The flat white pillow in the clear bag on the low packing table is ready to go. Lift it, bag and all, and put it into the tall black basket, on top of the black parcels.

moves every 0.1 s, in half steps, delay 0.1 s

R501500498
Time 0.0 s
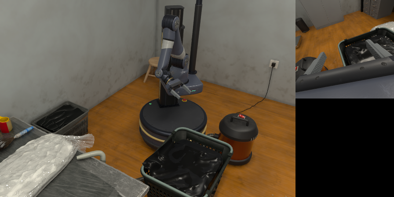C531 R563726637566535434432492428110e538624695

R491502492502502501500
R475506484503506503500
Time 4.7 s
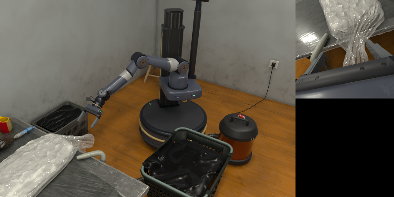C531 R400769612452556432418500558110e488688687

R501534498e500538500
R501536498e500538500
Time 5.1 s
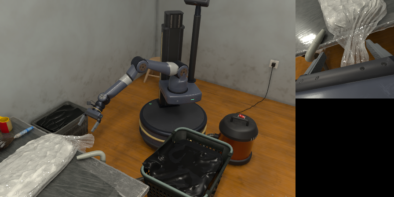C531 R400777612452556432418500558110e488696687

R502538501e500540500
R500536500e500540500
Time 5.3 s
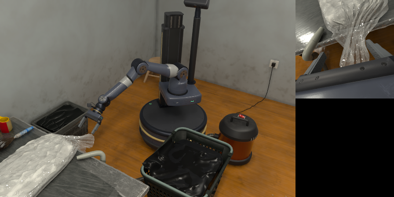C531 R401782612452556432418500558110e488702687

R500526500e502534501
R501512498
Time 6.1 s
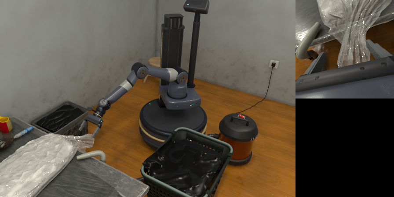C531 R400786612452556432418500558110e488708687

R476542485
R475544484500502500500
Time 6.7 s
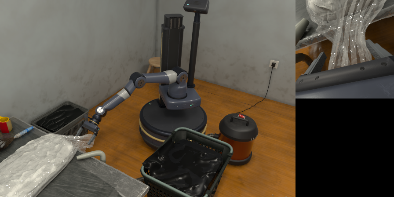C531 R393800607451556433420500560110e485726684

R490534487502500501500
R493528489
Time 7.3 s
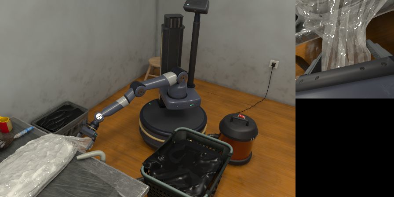C531 R390808604451556434420500560110e485741684

R501500498500500500490
R501498498500500500460
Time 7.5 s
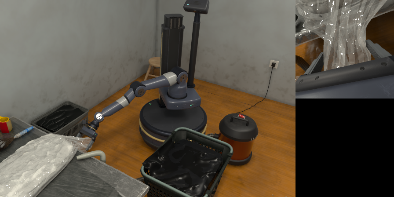C531 R390808604451556434420500560105e485742684

R502498501500500500460
R502500501500500500460
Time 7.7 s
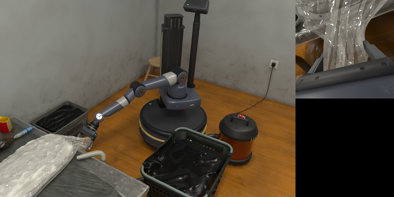C531 R390808604451556434420500560091e485742684

R500500500500502500490
R501500498500500500490
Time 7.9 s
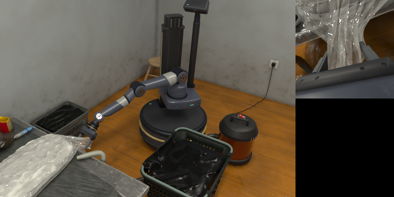C531 R390808604451556434420500560073e485741684

R503498500500500500490
R502498501500500500490
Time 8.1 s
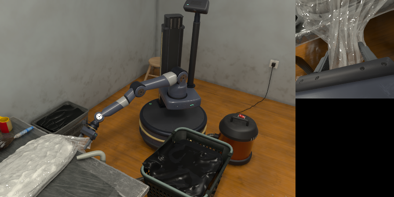C531 R390808604451556434420500560071e485742684

R501498498500500500490
R500500500500500500460
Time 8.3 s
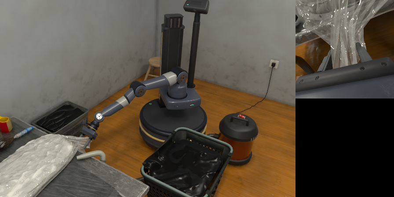C531 R390808604451556434420500560061e485741684

R500500500502500501490
R502500501502500501490
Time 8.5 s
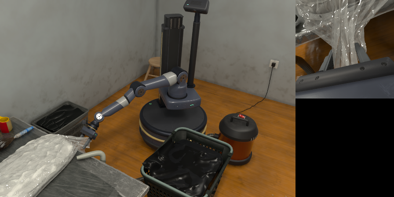C531 R390808604451556434420500560048e485742684

R503498500500500500490
R501498498500500500490
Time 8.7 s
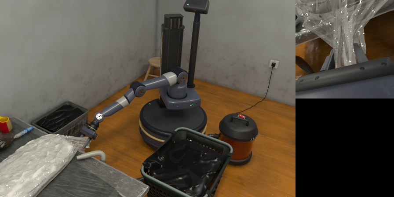C531 R390808604450556434420500560047e485741683

R501500498500500500490
hold
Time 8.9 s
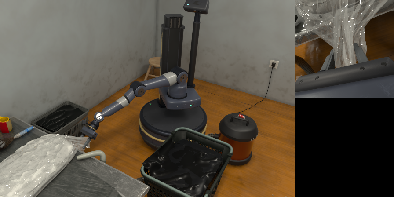C531 R390808604450556434420500560047e485741683

R502498501499500502490
R502498501500500500490
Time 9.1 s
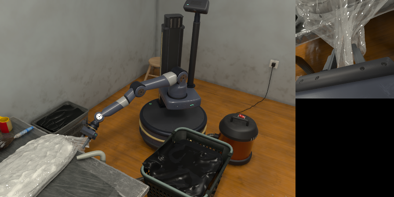C531 R390808604451556434420500560037e485741683

R500498500500500500490
R501500498500500500490
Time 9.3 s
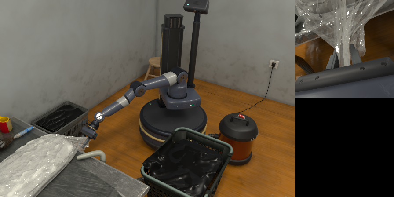C531 R390808604450556434420500560023e485741683

R503500500500500500490
R501498498500500500491
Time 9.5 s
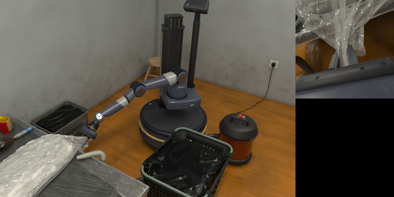C531 R390808604450556434420500560014e485741683

R500498500500500500493
hold
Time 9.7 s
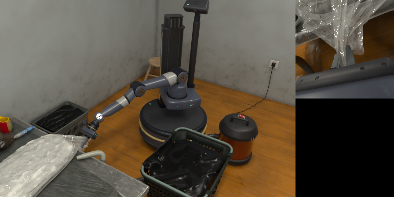C531 R390808604450556434420500560007e485741683

hold
R500500500500500500495
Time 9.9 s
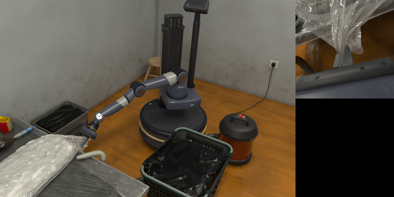C531 R390808604451556434420500560003e485741684

hold
R503500500
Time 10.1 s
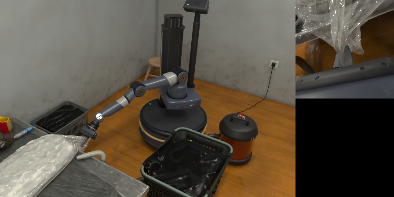C531 R390808604451556434420500560002e485742684

hold
hold
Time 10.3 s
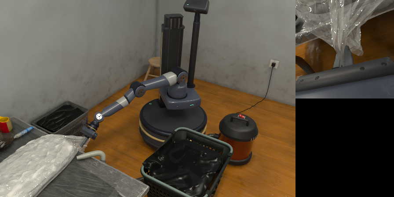C531 R390808604451556434420500560002e485742684

hold
hold
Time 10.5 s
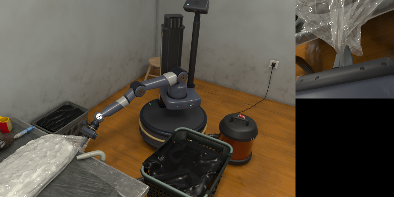C531 R390808604451556434420500560002e485741683

hold
R500478500497502503500
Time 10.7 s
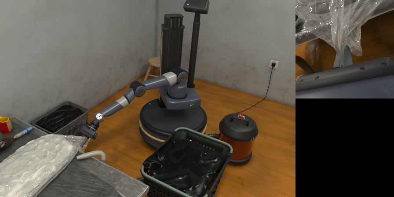C531 R390808604451556434420500560002e485741683

R498454499492504506500
R497428497488504508500
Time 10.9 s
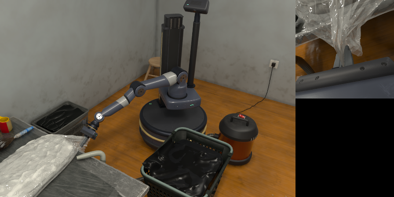C531 R390807604450555433420500560002e485739683

R498418499488506508500
R498404499487510510500
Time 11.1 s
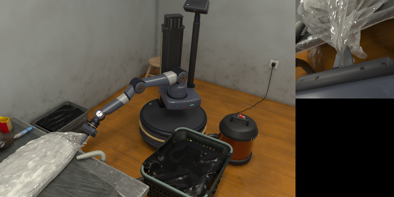C531 R390800604447551432421501562002e485732683

R498404499485510508500
R498402496482512509500
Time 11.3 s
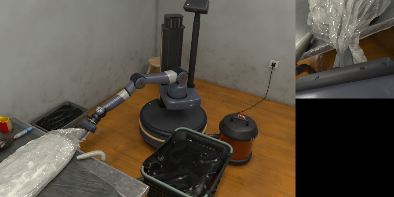C531 R390787604442544431424502565002e487719684

R500398494482514509500
R499404492491518508500
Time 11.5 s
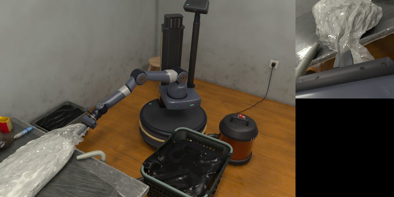C531 R389778604439539431426504567002e488715684

R498408490498522509500
R502426488505520510500
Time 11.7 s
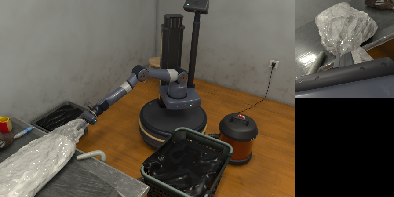C531 R389768603434535434431505572002e490708683

R503444490508518509500
R502452488511516509500
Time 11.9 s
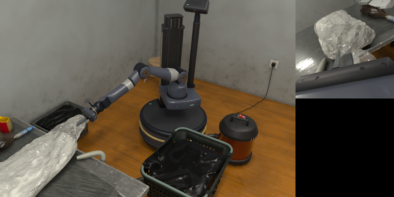C531 R389760602428534440436501577002e494703682

R502450488511516509500
R504434480507520504500
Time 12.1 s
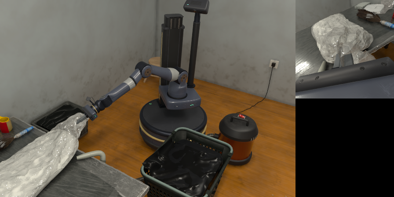C531 R390755601423534446441496581002e496701680

R509420471501522498500
R515414460497516495500
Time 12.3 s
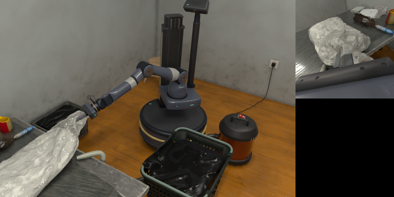C531 R390748599419534452447493585002e498699678

R517418459495508493500
R515426460495502493500
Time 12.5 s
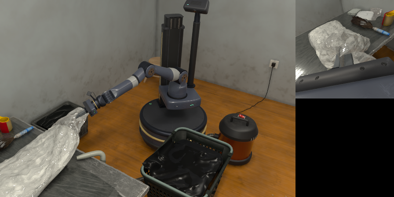C531 R392739595417535457453495588002e501699675

R513434464498498493500
R511448472500496494500
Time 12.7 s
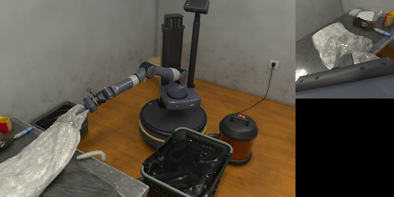C531 R394731591418537457453498588002e502699674

R510466482500496497500
R506482490500498497500
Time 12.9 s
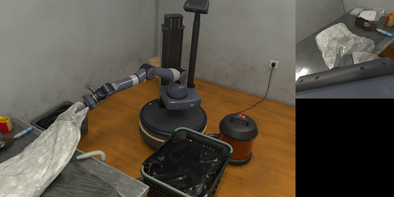C531 R395726587419540456452499588002e502702672

hold
R501496498499500502500
